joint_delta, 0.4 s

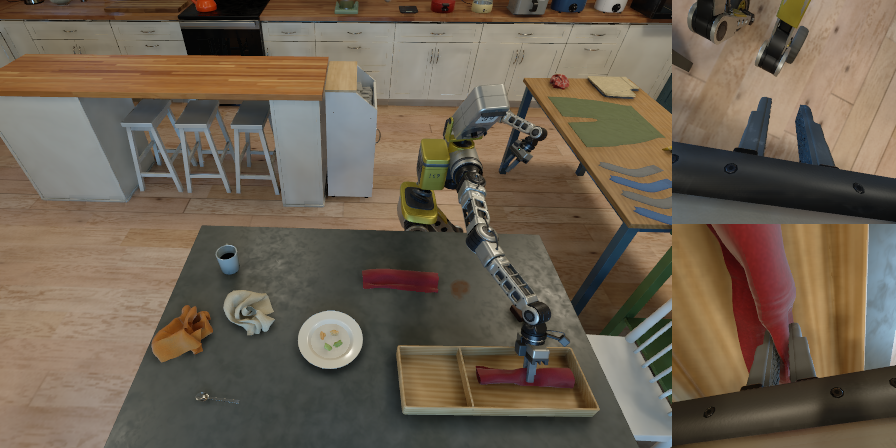R joints 79 97 -97 36 -89 54 -60, 152 -885 42, 3 -49 -87, 5 -87 50, 10. L joints 88 49 -88 105 117 -102 -104, 335 184 82, -49 -10 -87, -26 96 4, 26. Torso joints 270. Base. Camera -387 -1493 1210, -6 73 -68, 100 7 -1

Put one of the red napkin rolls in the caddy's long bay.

R490462448430570455465498 B500500500
